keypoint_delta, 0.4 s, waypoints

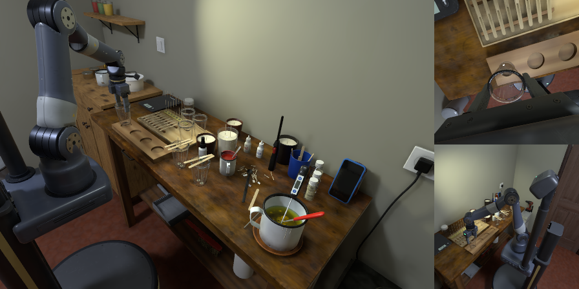R -427 495 1078, 0 100 1, 70 0 -72, 70. Base. Camera 618, 2 54 84, 100 -4 0

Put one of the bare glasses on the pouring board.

R500516501504501494497500504 B500500500
